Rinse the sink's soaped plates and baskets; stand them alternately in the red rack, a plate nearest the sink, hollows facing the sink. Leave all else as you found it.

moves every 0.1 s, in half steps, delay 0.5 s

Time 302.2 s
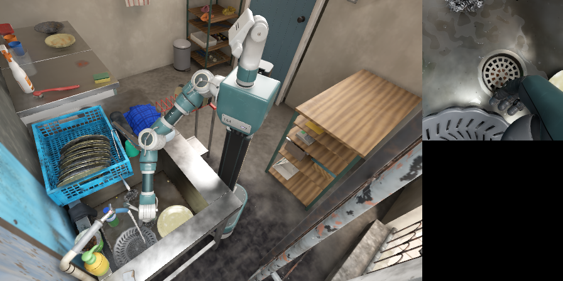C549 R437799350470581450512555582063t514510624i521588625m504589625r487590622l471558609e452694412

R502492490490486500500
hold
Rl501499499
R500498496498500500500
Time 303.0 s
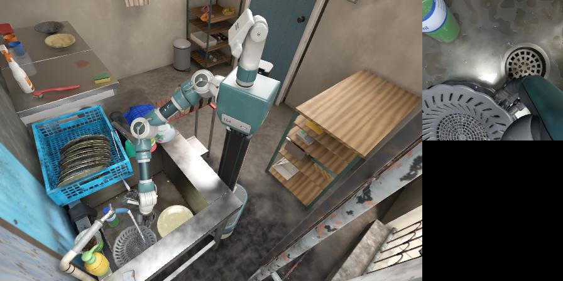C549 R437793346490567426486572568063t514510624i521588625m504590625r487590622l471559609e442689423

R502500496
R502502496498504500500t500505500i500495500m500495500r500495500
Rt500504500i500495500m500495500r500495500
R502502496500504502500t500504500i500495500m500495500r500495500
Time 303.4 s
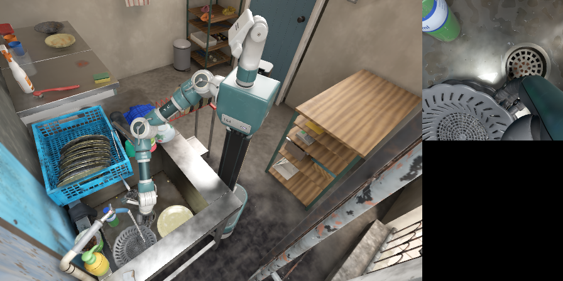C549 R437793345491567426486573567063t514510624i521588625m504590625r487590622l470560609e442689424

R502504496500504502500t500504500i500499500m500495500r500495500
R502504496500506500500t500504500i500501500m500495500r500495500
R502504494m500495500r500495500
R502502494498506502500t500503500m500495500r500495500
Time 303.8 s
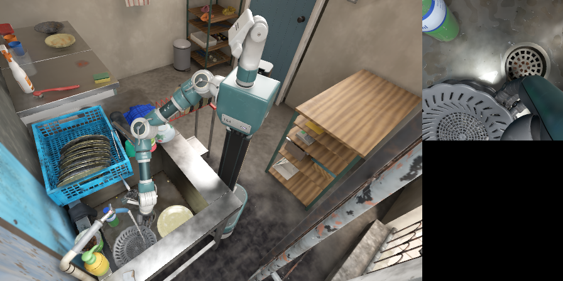C549 R437794346490566426486573567052t515516624i521582625m504584625r487585622l470561610e442689424

R502502494t500503500m500501500r500495500
R502502494498504500500t499504500r500495500
R502504492500506500500r500494500
R502504494t500503500r500499500
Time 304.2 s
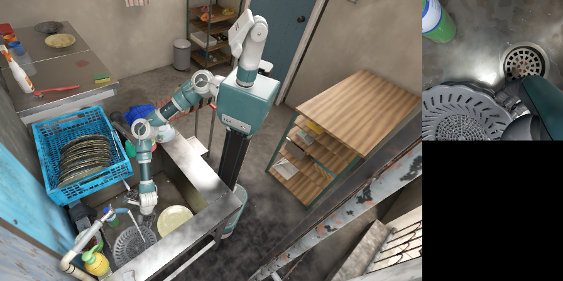C549 R437795346488567427488572568044t515521624i521582625m504578625r487578622l471561610e443690423

R504504492498506500500t500503500
R504504492498506500500t500503500
R504504492t500503500
R504502492498506500500t500503500l501498499
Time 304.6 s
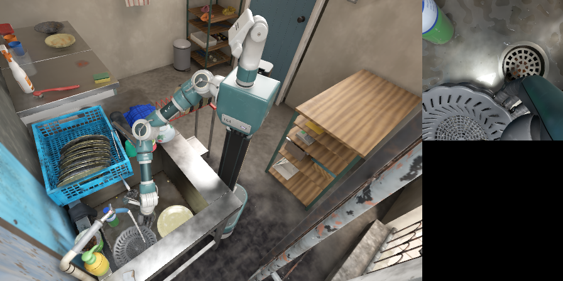C549 R437796346487567427489572568041t515525624i521582625m504578625r487573622l471561610e444691423

R502502492t500503500
R502502492498506502500t500503500
R502502492l501498500
Rt500502500
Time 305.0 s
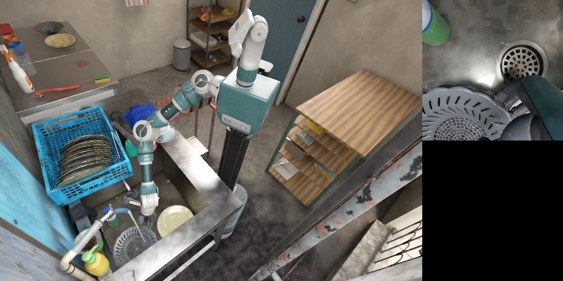C549 R438797347485568428491572569037t515528624i521582625m504579625r487573622l471562610e445692422

Rt500502500l501498500
Rt500502500
Rt500502500
R502498492498502500500t500502500
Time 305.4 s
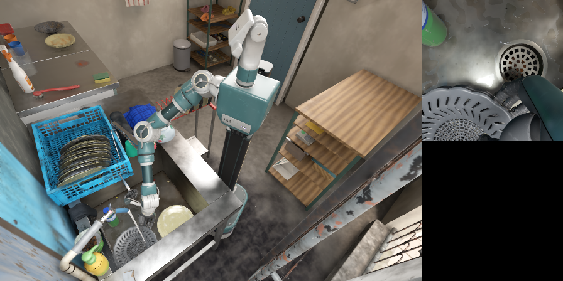C549 R438798347483568429492571570034t515532624i521582625m504579625r487573622l472562609e445692422

Rt500502500
Rt500502500
Rt499502500
Rt499502500
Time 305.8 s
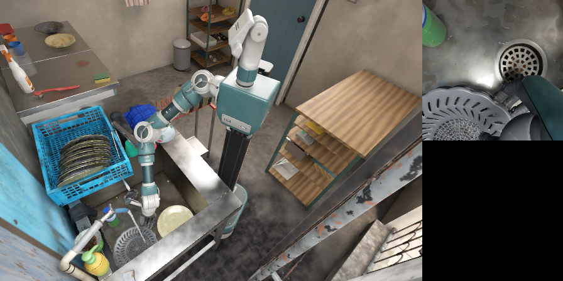C549 R438798347483568429492571570032t515534624i521582625m504579625r487574622l472563610e446693421

Rt500502500
Rt500502500
Rt500502500
Rt500502500
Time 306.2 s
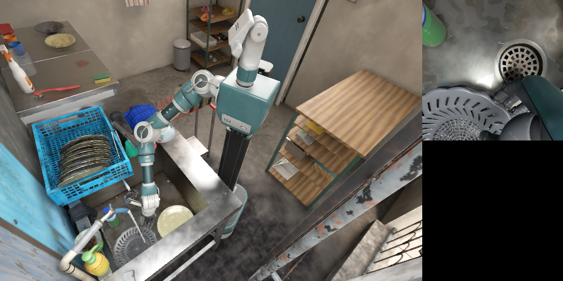C549 R438798347483568429492571570029t516536624i521582625m504579625r487573622l472563610e446693421

Rt500502500
Rt500502500
Rt500503500
hold
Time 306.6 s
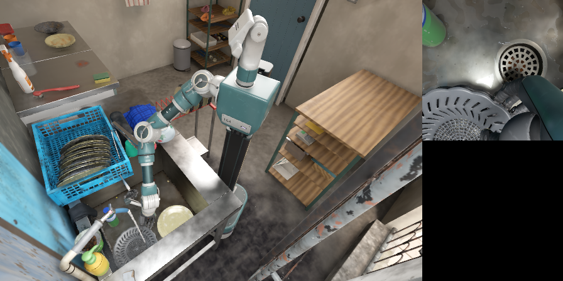C549 R438798347483568429492571570027t515538624i521582625m504579625r487573622l472563610e446693421

Rt500502499i500497500m500499500r500502499l501514500
Rt501510495i500492499m500496499
R502496492t503520490i499486499m500493499r500500499
Rt503523487i499485498m500492498r500496499
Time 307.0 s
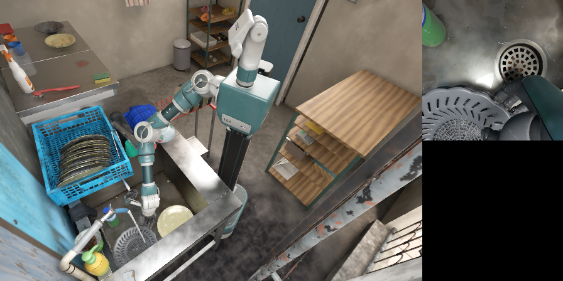C549 R438798347483568429492571570025t515541624i521582625m504579625r487573622l472563610e446693421

Rt502516491
Rt501509496i500490498m500495499
Rr500498500
Rr500498500
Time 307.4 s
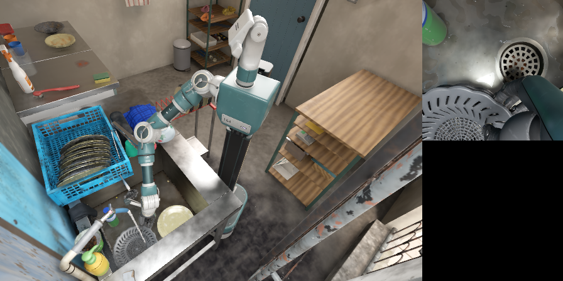C549 R438798346483567428493572569014t516548622i521577625m504577625r487575621l473575610e446693421

R502496500500502500500t501510495i500488497m500494499
R504490502502504500500t501511495r500498500
R506478504506508500500
R508464510512512498500t501511494i500487497r500498500
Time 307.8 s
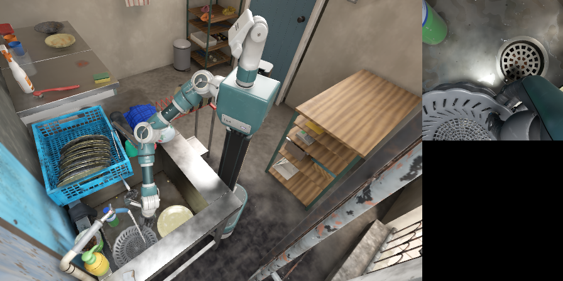C549 R438798345482567428493572569000t517560616i520571625m504571624r487571620l473576610e446693421

R510450512516518498500m500494498
R512438514516522496500t501511494
R514430514514526492500r500498500
R512422516508528486500
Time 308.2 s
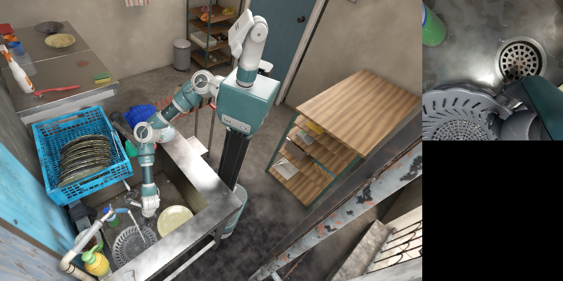C549 R438797346481568429494571570000t517560617i521571625m504571624r487569621l473576610e446692421

R512414518501530480500
R513404520491532474500
R516398518485534468500
R522396513481534466500e464454565
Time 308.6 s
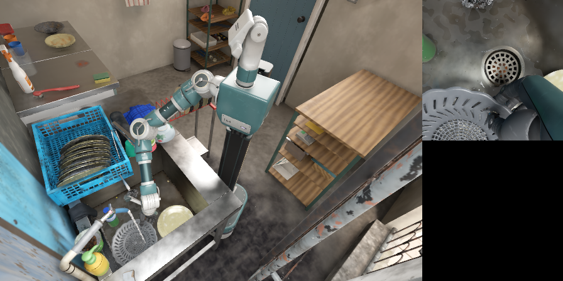C549 R440788348475575438504564577000t517560618i521572625m504571625r487568621l473576610e442688421

R526398507479530467500e470456563
R528404505477526467500e476462561
R528414503477522471500
R522434501483516478500
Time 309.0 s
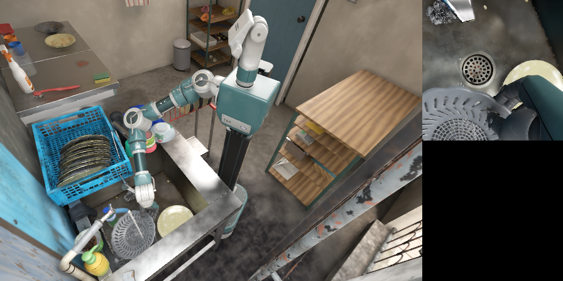C549 R442768352474579445532561572000t518561618i521572625m504571625r487568621l473576610e435681428

R516458500490510486500
R510480498
hold
R502498500498500500500
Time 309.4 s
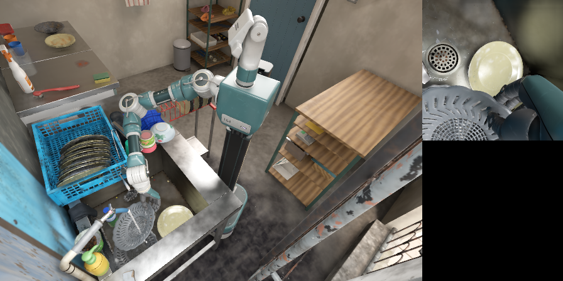C549 R447748354480576438560559553000t518561618i521572625m504571625r487568621l473576610e429672441

hold
hold
hold
hold
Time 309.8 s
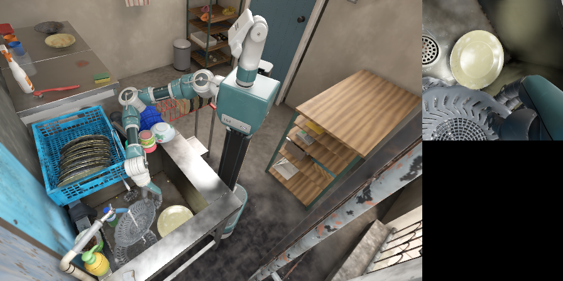C549 R450740353482574435568557546000t518561618i521572625m504571625r487568621l473576610e427669447

hold
R504500502t500512493i499485496m500493498
hold
hold
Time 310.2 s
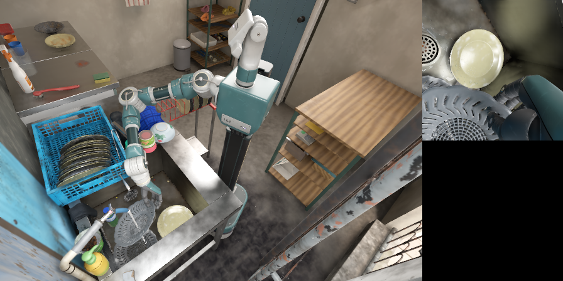C549 R450740353482573434568557545000t518561618i521572625m504571625r487568621l473576610e427669447

R502500500
R504498500
R508496502498502498500
R514494506494502496500
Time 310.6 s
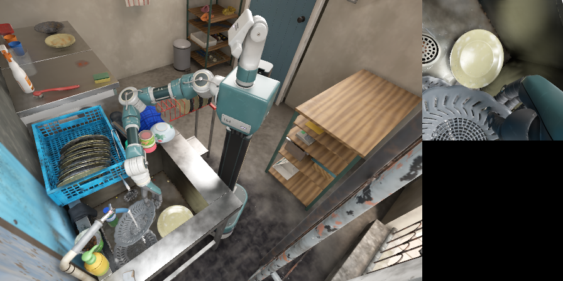C549 R450740353482573434568557545000t517561618i520572625m504570625r487568621l473576610e427669447

R518494516494504496500
R519496520496502496500
R512496518498502498500
R506498506
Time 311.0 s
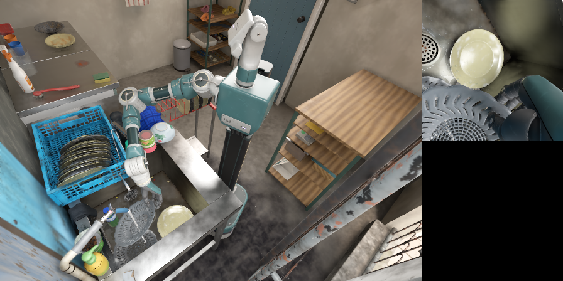C549 R450741353482573434568557545000t517561618i520572625m504570625r487567621l473576610e427669447

R500498488
R493500470
R489500460
R489498460
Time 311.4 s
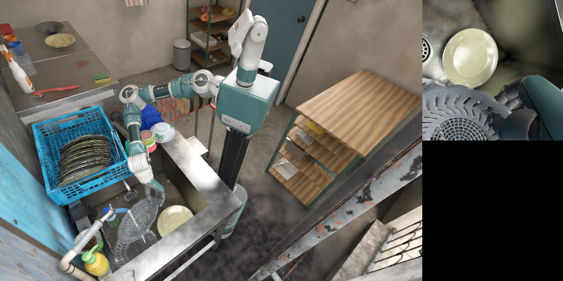C549 R453740356483571432571557542000t517561618i520572625m504570625r487567621l473576610e427668451

R493496468
hold
R504498504
R509494524498502496500
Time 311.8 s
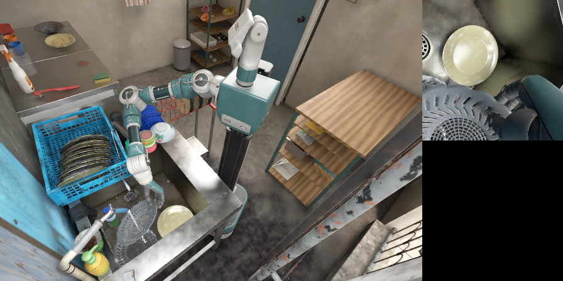C549 R452740353483571432571557541000t517561618i520572625m504570625r487567621l473576610e427669449

R511482544498504488500
R509464556495510478500
R508446564495516466500
R508438564493520456500
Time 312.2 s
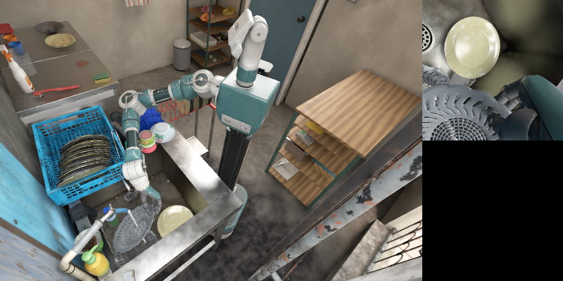C549 R451739347483571432571556541000t517561618i520572625m504570625r487567621l473576610e428671444

R506438560493522454500
R505442550491524454500
R503446540491524456500
R501450532491524458500
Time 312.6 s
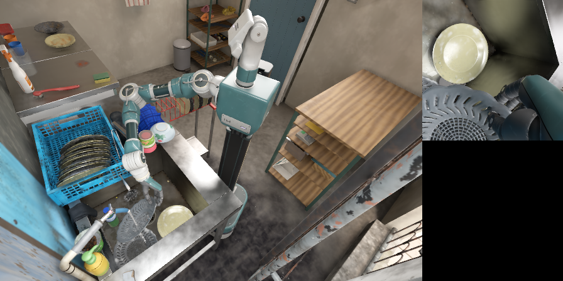C549 R453734356488571431579549536000t517561618i520572625m504570625r487567621l473576610e427667452

R499456522489526462500t499512493r501498500
R498460514487526464500
R500462506487524464500
R500464500485524466500r500501500
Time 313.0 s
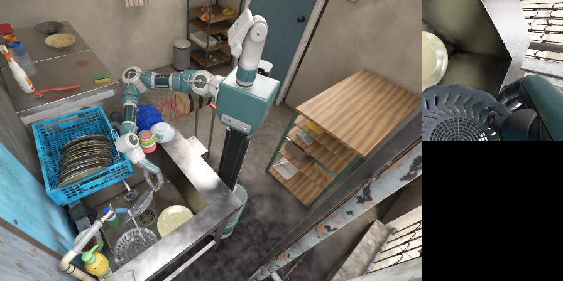C549 R454722368499570428596522520000t517561618i520572625m504570625r487567621l473576610e427657470

R500468492483524466500
R500472488483524468500
R500476484481524470500r500498500
R499480480479524471500
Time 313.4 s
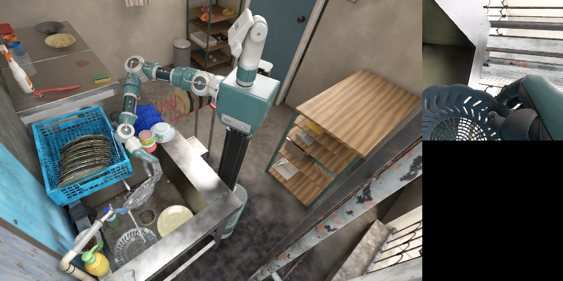C549 R453713372503564423600496501000t517561618i520572625m504570625r488567621l473576610e429649480

R499484476479524471500
R499486472477526471500r500501500
R501492468475528471500
R501498464475532471500
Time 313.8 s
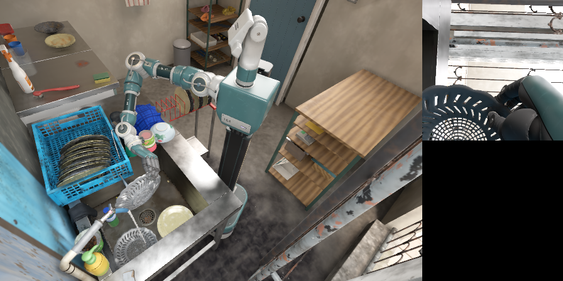C549 R452707370503555417596475487000t517561618i520572625m504570625r488568621l473576610e430646483

R501504460473536471500r500498499e507570480
R503510460471538469500e513584478
R505518462469540469500
R505520468471540473500
